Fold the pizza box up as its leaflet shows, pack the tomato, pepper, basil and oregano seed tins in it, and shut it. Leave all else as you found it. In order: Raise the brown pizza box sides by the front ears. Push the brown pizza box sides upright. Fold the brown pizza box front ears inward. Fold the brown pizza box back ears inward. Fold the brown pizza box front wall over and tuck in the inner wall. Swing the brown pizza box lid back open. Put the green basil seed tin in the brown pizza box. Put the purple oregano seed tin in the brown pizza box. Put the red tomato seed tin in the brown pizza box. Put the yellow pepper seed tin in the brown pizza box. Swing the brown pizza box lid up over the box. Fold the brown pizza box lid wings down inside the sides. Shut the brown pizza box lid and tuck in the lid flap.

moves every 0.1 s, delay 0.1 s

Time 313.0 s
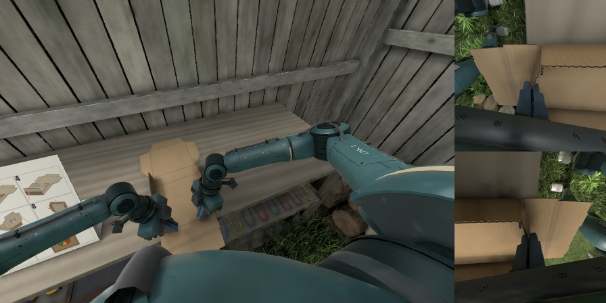C543 R478635312469593481553500415002e567564327 L461636303535593509475500597002e389571247

R498501525501555498500 L481502519499445501500
R502501526501553498500e502509496 L479502515499447501500
R506501525501550499500e500509496 L477503511499450502500
R509501521501545499500 L478502507499456502500
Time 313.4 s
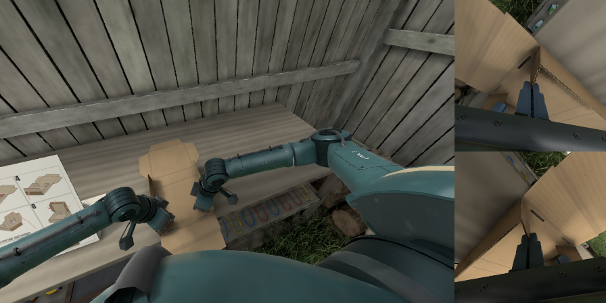C543 R476635321466594506479499402002e569568325 L455636311519593530415501552002e390576244

R510501517501538499500 L480502504499463501500
R510501513501531498500 L483502501500469501500
R509501509501524499500 L487502500500476501500
R508500507501518499500 L490502499500482501500
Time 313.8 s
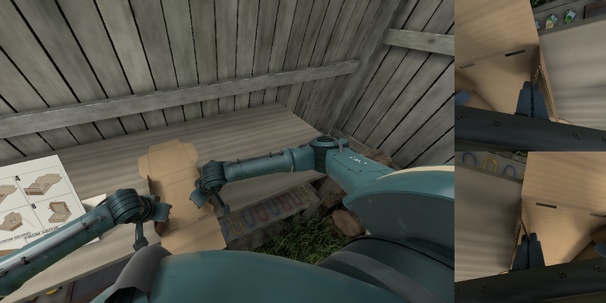C543 R480635328474594522434499425002e569572323 L448636313503594534400501504002e392580242

R506501505500513499500 L492502500500487501500
R504501504500509499500 L494502499500491501500
R503500504500506499500 L496501499500495501500
R502500503501504499500 L498501499
